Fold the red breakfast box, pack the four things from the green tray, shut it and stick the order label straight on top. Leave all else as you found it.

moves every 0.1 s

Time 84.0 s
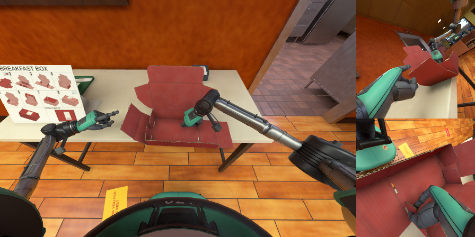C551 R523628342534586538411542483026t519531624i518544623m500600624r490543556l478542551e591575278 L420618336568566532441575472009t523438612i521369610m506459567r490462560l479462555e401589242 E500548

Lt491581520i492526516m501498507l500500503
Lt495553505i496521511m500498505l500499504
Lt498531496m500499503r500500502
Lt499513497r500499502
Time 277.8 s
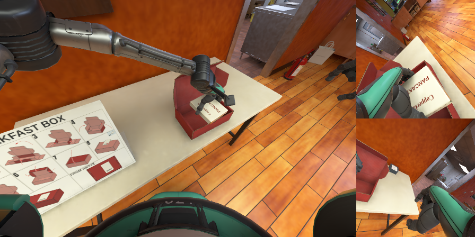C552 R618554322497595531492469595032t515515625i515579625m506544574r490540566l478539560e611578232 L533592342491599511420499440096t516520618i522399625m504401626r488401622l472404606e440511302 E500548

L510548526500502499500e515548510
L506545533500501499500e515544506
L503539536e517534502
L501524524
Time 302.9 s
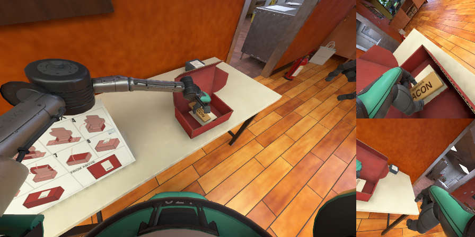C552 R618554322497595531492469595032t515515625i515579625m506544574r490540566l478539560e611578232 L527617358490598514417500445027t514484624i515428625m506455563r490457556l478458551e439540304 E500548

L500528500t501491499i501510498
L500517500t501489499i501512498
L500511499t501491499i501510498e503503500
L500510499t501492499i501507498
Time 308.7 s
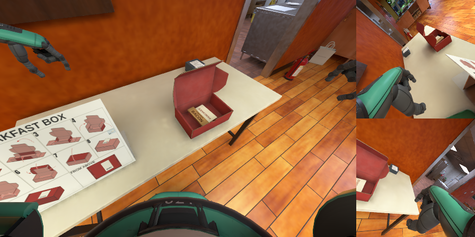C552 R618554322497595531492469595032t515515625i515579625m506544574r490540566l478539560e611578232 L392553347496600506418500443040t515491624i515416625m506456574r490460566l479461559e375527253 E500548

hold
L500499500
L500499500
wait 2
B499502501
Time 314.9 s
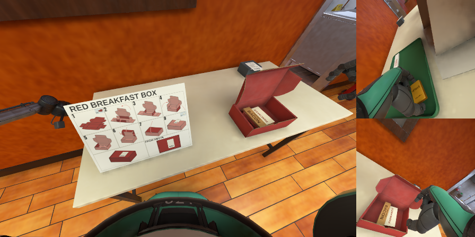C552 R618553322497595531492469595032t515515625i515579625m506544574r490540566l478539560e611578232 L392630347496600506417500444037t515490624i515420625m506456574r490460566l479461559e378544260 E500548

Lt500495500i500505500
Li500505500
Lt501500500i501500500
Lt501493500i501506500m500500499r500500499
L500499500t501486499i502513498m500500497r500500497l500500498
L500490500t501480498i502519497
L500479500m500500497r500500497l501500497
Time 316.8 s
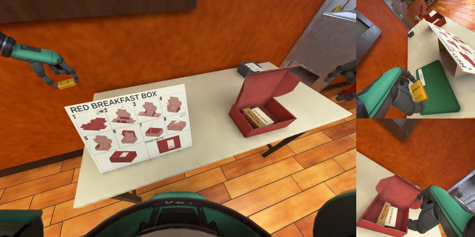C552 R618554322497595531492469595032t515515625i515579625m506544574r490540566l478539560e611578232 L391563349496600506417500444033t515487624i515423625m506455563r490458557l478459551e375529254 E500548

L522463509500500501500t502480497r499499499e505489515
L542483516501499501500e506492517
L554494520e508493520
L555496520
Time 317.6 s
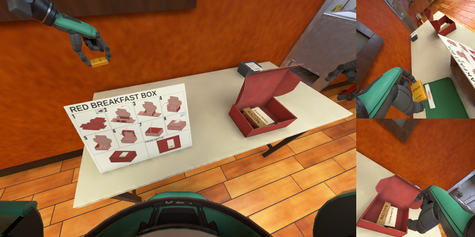C552 R618554322498595531492469595032t515515625i515579625m506544574r490540566l478539560e611578232 L429551362494600507419499442033t515487624i515423625m506455563r490458556l478459551e383523271 E500548

L558500509501498500500e517492523
L558500508501498500500e519491523
L558500503502498501500e519491521
L557501497e518492519
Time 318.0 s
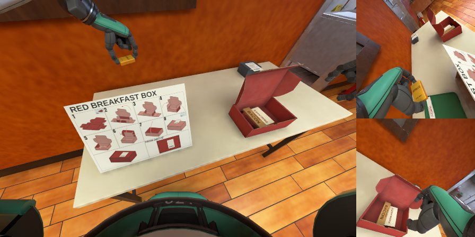C552 R618554322497595531492469595032t515515625i515579625m506544574r490540566l478539560e611578232 L453551365493599508420499440033t516487624i515423625m506455563r490458556l478459551e391520280 E500548

L557499494502499500500
L557499492501498500500
L557500489501498501500
L556500486
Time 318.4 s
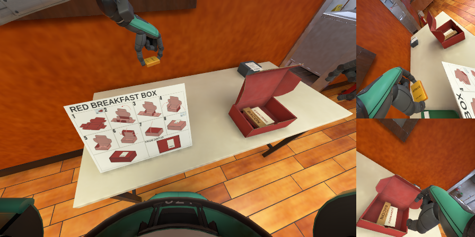C552 R618554322497595531492469595032t515515625i515579625m506544574r490540566l478539560e611578232 L477551362492599510422499438033t516487624i515423625m506455563r490458556l478459551e400517288 E500548

L555500482502499501500e525490515
L553500478502498501500e526486513
L552501475e527487512
L551502473501498500500e527489511
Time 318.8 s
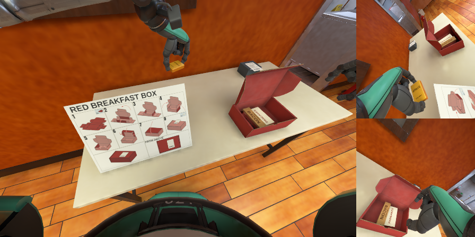C552 R618554322497595531492469595032t515515625i515579625m506544574r490540566l478539560e611578232 L500551354490599512423500436033t516487624i515423625m506455563r490458556l478459551e411512294 E500548

L547508469501498501500e529492511
L544510466e527493509
L543514464501499500500e529493508
L540512466501499500500
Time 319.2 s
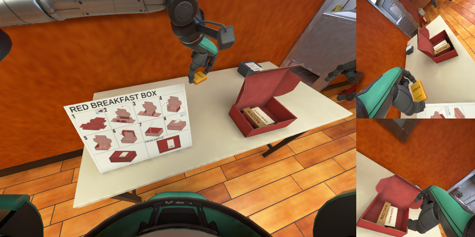C552 R618554322497595531492469595032t515515625i515579625m506544574r490540566l478539560e611578232 L519555340489599512424500435033t516487624i515423625m506455563r490458556l478459551e423509298 E500548

L526508477501499500500
hold
hold
hold
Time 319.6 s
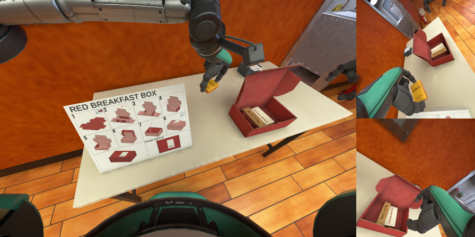C552 R618554322497595531492469595032t515515625i515579625m506544574r490540566l478539560e611578232 L526557335489598513425500434033t516487624i515423625m506455563r490458556l478459551e428508299 E500548

hold
hold
L500499500
hold
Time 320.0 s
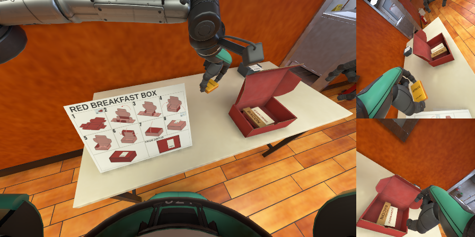C552 R618554322497595531492469595032t515515625i515579625m506544574r490540566l478539560e611578232 L526557335489599513425500434033t516487624i515423625m506455563r490458556l478459551e428508299 E500548

hold
L499500500
hold
hold
B502493495
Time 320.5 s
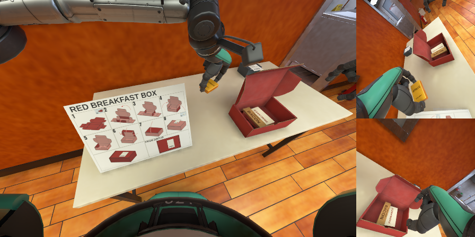C552 R618554322497595531492469595032t515515625i515579625m506544574r490540566l478539560e611578232 L526557335489599513425500434033t516487624i515423625m506455563r490458556l478459551e428508299 E500548

B507482487
L503500500500500501500 B511468478
B515456471
B517447465
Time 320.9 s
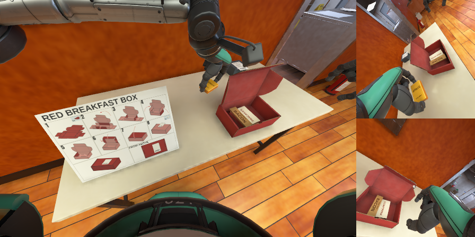C552 R618553322498595531492469595032t515515625i515579625m506544574r490540566l478539560e609578232 L526557335489598513425500434033t516487624i515423625m506455563r490458556l478459551e425508297 E500548

B519442460
B519440458
B519441460
B518446463
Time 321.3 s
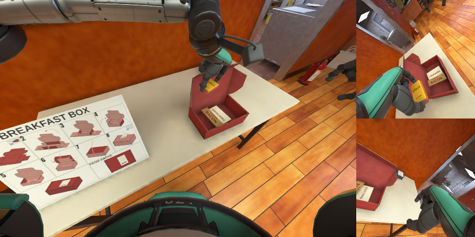C552 R618554322497595531492469595032t515515625i515579625m506544574r490540566l478539560e608578232 L525557335488598513425500434033t516487624i515423625m506455563r490458556l478459551e424508297 E500548

B516454468
B512465476
B507478485
hold
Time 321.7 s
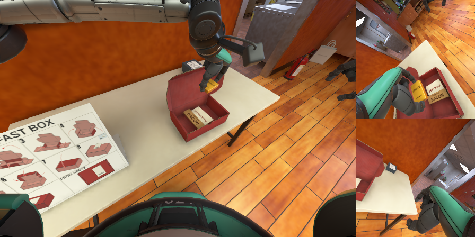C552 R617554322497595531492469595032t515515625i515579625m506544574r490540566l478539560e609578231 L525557335488598513425499434033t516487624i515423625m506455563r490458556l478459551e426508298 E500548

hold
hold
hold
hold
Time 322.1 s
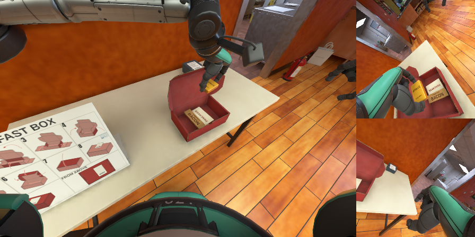C552 R618553322498595531492469595032t515515625i515579625m506544574r490540566l478539560e612578232 L526557335489598513425500434033t516487624i515423625m506455563r490458556l478459551e429508299 E500548

hold
hold
hold
hold
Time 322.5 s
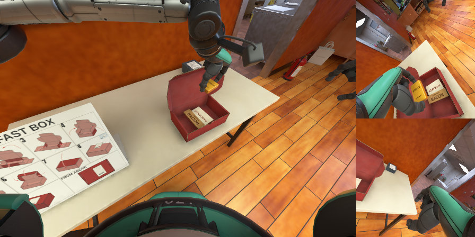C552 R618554322497595531492469595032t515515625i515579625m506544574r490540566l478539560e611578232 L525557335488598513425500434033t516487624i515423625m506455563r490458556l478459551e429508299 E500548

hold
L503519504500501500500
L505539507499502499500
L505550509499503499500
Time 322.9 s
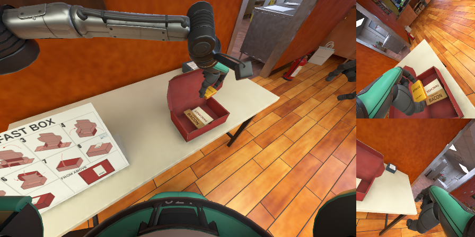C552 R618554322497595531492469595032t515515625i515579625m506544574r490540566l478539560e611578232 L526568337489599512424500435033t516487624i515423625m506455563r490458556l478459551e429512301 E500548

L504549509499502499500e503523506
L503548509499502499500e505521505
L504548509499502498500e507524505
L506546511499502498500e510526505
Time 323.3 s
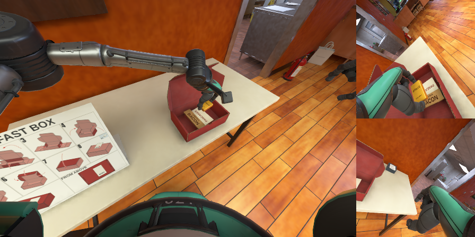C552 R618554322497595531492469595032t515515625i515579625m506544574r490540566l478539560e611578232 L528588341491599511422500438033t516487624i515423625m506455563r490458556l478459551e432522303 E500548

L509544514499502499500e513525504
L514536523
L519529532
L522525537501500499500
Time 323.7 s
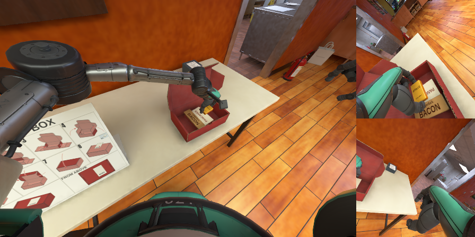C552 R618554322498595531492469595032t515515625i515579625m506544574r490540566l478539560e611578232 L534603351491599510421499439033t516487624i515423625m506455563r490458556l478459551e440532305 E500548

L521523535
L513514522
L505504509
hold
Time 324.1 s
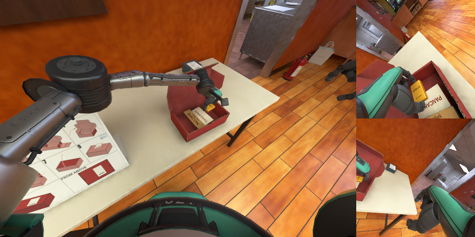C552 R618554322497595531492469595032t515515625i515579625m506544574r490540566l478539560e611578231 L539608359491599511421500439033t516487624i515423625m506455563r490458556l478459551e450538304 E500548

hold
hold
hold
hold
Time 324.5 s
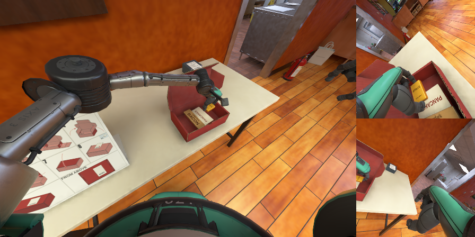C552 R618554322497595531492469595032t515515625i515579625m506544574r490540566l478539560e611578232 L539608359491599511421500439033t516487624i515423625m506455563r490458556l478459551e450538304 E500548

L501499501
hold
hold
hold
L498513502498500499500
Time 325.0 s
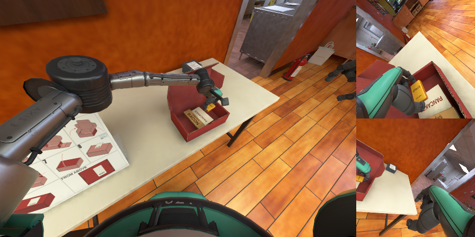C552 R618554322497595531492469595032t515515625i515579625m506544574r490540566l478539560e611578232 L539608359491599511421500439033t516487624i515423625m506455563r490458556l478459551e450538304 E500548

L497525505497500498500e503514498
L497532506496500497500e505518497
L497529506497500497500
L498522503498500498500
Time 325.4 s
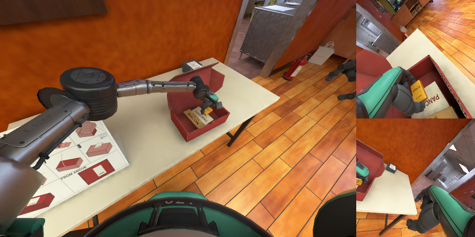C552 R618554322497595531492469595032t515515625i515579625m506544574r490540566l478539560e611578232 L538619361495600506421499439033t516487624i515423625m506455563r490458556l478459551e452545303 E500548

L500514501
L500510500500500499500
L500510500
hold
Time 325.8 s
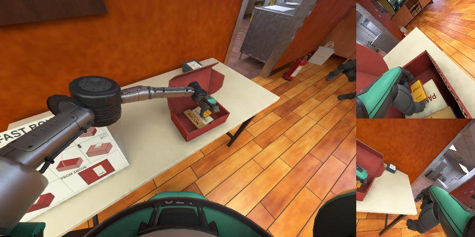C552 R618554322497595531492469595032t515515625i515579625m506544574r490540566l478539560e611578232 L538625362496600505420500439033t516487624i515423625m506455563r490458556l478459551e453548302 E500548

L500502500
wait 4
L500500499
hold
hold
hold
L499502499t500490499i500510499
L499504499t499500500i500501500
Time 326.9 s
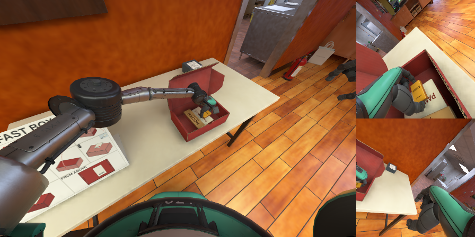C552 R618554322497595531492469595032t515515625i515579625m506544574r490540566l478539560e611578232 L538625361496600506420500439033t515487624i515422625m506455563r490458556l478459551e453549302 E500548

Lt500501500i500499500
L499502500t501502500i501499500
L499494500t501503500i501499500
L499482499501500501500t500504500i500498500
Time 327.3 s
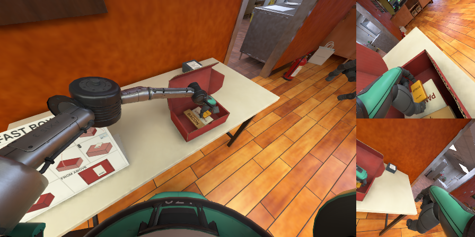C552 R618554322497595531492469595032t515515625i515579625m506544574r490540566l478539560e611578232 L538624361496600505420500439037t516490624i516420625m506455563r490458556l478459551e453548302 E500548

L501464496504500503500t500507500i500492500m500501504r500500503l500501501e493474506
L502452490507500505500t500504500m500501506r500501504l501502505e492464507
L495454478507500505500t500502500i500495500r501503504l500501504e481464505
L485463467m500500506r500501505l500501503e470469503
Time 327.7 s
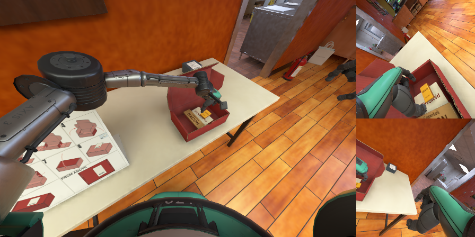C552 R618554322497595531492469595032t515515625i515579625m506544574r490540566l478539560e611578232 L536607355490599514421501439044t516494624i515413625m506456568r490460560l478460555e448536305 E500548

L478468460m500500506r500500504l500500502
L475468459499500501500r500500504
L479460467499499501500m500500503r500500502l501500502
L483451477499498501500r500500502e478470494
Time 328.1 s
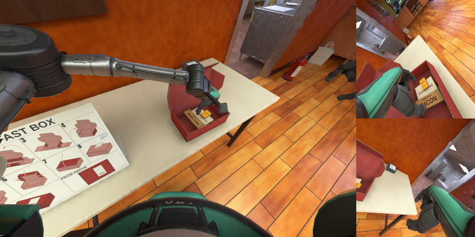C552 R618554322497595531492469595032t515515625i515579625m506544574r490540566l478539560e611578232 L528591341490598514421501438044t515494624i515413625m506456574r490460564l478460557e433526304 E500548

L486447482499498501500l500500502
L487446483499498501500l500500502
L486446483499497501500r500500501
L485447485499497501500e485473489
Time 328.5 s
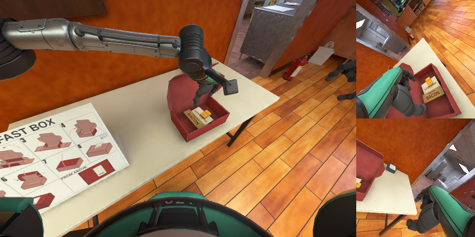C552 R618554322497595531492469595032t515515625i515579625m506544574r490540566l478539560e611578232 L522569333489598514424501435044t515494624i515413625m506456574r490460566l478460559e425514300 E500548

L480454493499495501500e484476488
L474463504499492501500
L466476519499487501500
L459485530499484501500
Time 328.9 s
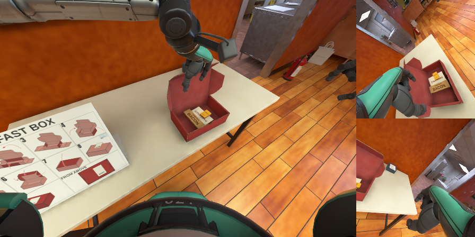C552 R618554322497595531492469595032t515515625i515579625m506544574r490540566l478539560e611578232 L510555337487598512434500425044t515494624i515413625m506456574r490460566l478460559e418507296 E500548

L455490536500483501500
L455491537500483501500e483499491
L455492535500483501500e486496491
L454492532500483501500
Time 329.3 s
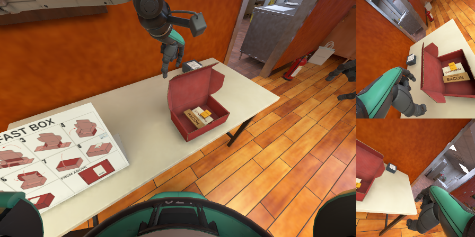C552 R618554322497595531492469595032t515515625i515579625m506544574r490540566l478539560e611578232 L491552351484598508454499411044t515494624i515413625m506456574r490460566l478460559e410507292 E500548

L450494527500483501500
L447499523500483501500
L446500521501484501500
L446499520501484501500e482502487
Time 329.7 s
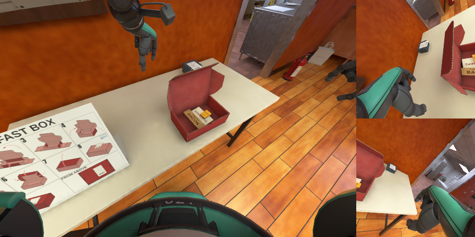C552 R618554322497595531492469595032t515515625i515579625m506544574r490540566l478539560e611578232 L469551361482598504476499403044t515494624i515413625m506456574r490460566l478460559e402509287 E500548

L446499520500483501500e486501489
L446499519500483501500e488501490
L445500513500484501500
L444499508500484501500
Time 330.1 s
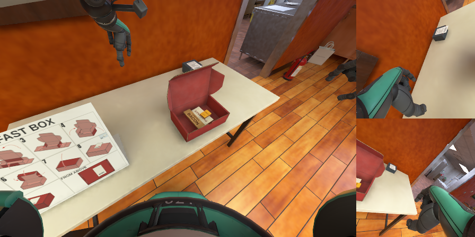C552 R618554322497595531492469595032t515515625i515579625m506544574r490540566l478539560e611578232 L446551367481598499500499400044t515494624i515413625m506456574r490460566l478460559e396510282 E500548

L442499504500484501500
L442500502500484501500e485503485
L442500502500483501500
L443499502501483501500
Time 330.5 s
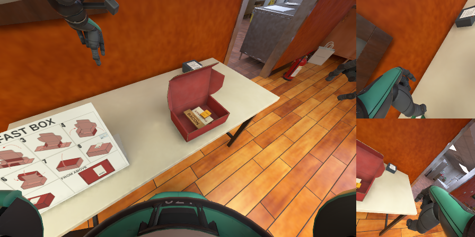C552 R618554322497595531492469595032t515515625i515579625m506544574r490540566l478539560e611578232 L421551368482598495524499403044t515494624i515413625m506456574r490460566l478460559e390512276 E500548

L443500499500484501500
L443500495500484501500
L444501490500484501500e488503484
L444502486500484501500
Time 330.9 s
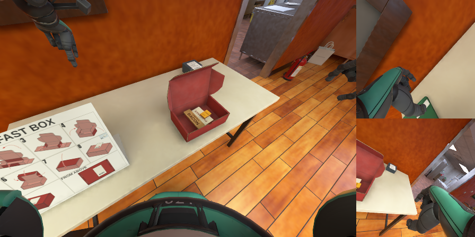C552 R618554322497595531492469595032t515515625i515579625m506544574r490540566l478539560e611578232 L398552365483598490546499411044t515494624i515413625m506456574r490460566l478460559e385514270 E500548

L444501485500485501500
L445501484500485501500
L445501485500484501500
L448501486500485501500
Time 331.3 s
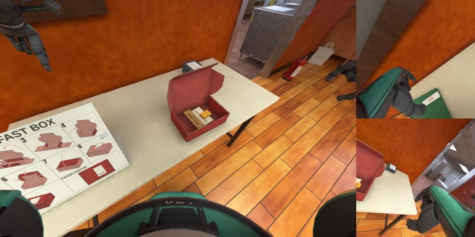C552 R618554322497595531492469595032t515515625i515579625m506544574r490540566l478539560e611578232 L375553358485598487564500423044t515494624i515413625m506456574r490460566l478460559e380517264 E500548

L467501491500490501500
L488500496
hold
hold
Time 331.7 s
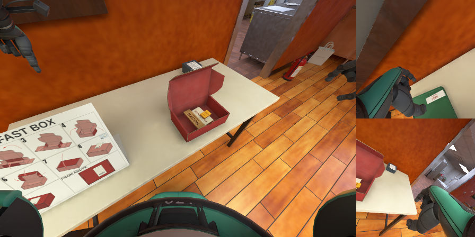C552 R618554322497595531492469595032t515515625i515579625m506544574r490540566l478539560e611578232 L369553356485598486569500427044t515494624i515413625m506456574r490460566l478460559e379519262 E500548

hold
L500500500
Li500499500
Lt499504501i499494501
Lt500511500i500488500
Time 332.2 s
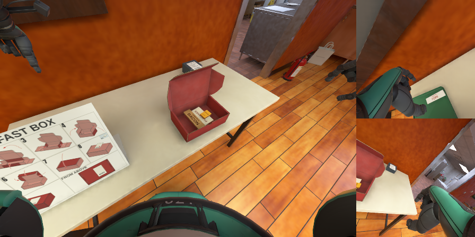C552 R618554322497595531492469595032t515515625i515579625m506544574r490540566l478539560e611578232 L369553356485598486569500427048t515496625i515409626m506456574r490460566l478460559e379519262 E500548

Lt500515499i500485498
Lt500514498i500488498
hold
hold
hold
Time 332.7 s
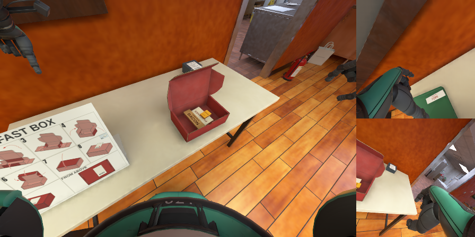C552 R618554322497595531492469595032t515515625i515579625m506544574r490540566l478539560e611578232 L369553356485598486569500427072t515512623i515394624m506456574r490460566l478460559e379519262 E500548

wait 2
B499503499
B495509497
B491517494
B487525492
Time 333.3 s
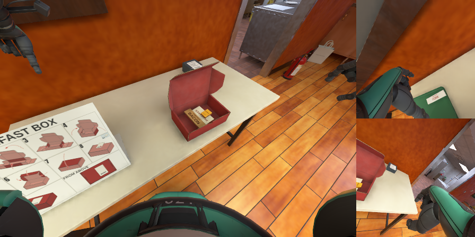C552 R618555322497595531492469595032t515515625i515579625m506544574r490540566l478539560e610578231 L369552356484598486569500427072t515512623i515394624m506456574r490460566l478460559e378519261 E500548

B484532490
B481537488
B479541486
B478543486
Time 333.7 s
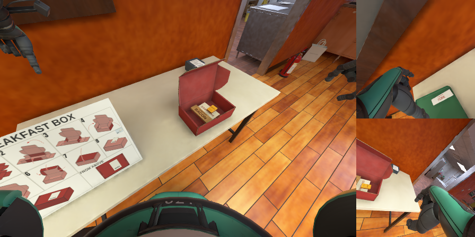C552 R618554322497595531492469595032t515515625i515579625m506544574r490540566l478539560e611578232 L369553356485598486569500427072t515512623i515394624m506456574r490460566l478460559e379519262 E500548

B478543486
B479542487
B481539487
B484533489
